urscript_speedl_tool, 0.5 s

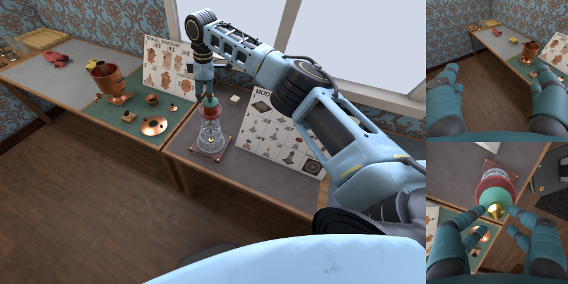R -28 405 506, 1 100 -2, -3 -2 -100, 33, tips 19 -25 131, 19 24 131, -19 24 131, -19 -24 131. L -604 214 168, -43 38 82, 88 0 47, 112, tips 19 66 131, 19 -66 131, -19 -66 131, -19 66 131. Base. Head -18 54. Camera 722, 0 81 59, 100 0 0

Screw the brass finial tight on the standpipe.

speedl(in_tool([0.003, 0.015, 0.001, 0.01, 0.02, -0.78]), a=5) # right
rq_move(179) # right
set_thumb([0.000, 0.000, 0.000]) # right
set_index([0.000, 0.000, 0.000]) # right
set_middle([0.000, 0.000, 0.000]) # right
set_ring([0.000, 0.000, 0.000]) # right
speedl(in_tool([0.000, 0.000, 0.000, 0.00, 0.00, 0.00]), a=5) # left
rq_move(0) # left
set_thumb([0.000, 0.000, 0.000]) # left
set_index([0.000, 0.000, 0.000]) # left
set_middle([0.000, 0.000, 0.000]) # left
set_ring([0.000, 0.000, 0.000]) # left
set_base([0.000, 0.000, 0.000])
set_head([0.00, 0.00])
